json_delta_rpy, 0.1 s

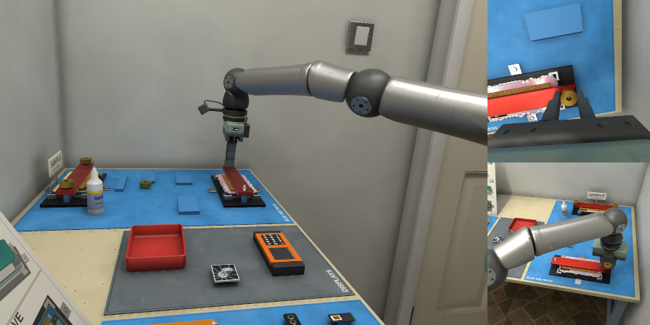R 532 -566 53, 4 -4 -100, -9 -99 4, 29. Base. Camera 729 413 299, -23 -94 -24, -97 22 6

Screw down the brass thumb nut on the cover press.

{"arm": {"rotation": {"roll": 0.2, "pitch": -0.6, "yaw": -8.7}, "grip": 0.36}}
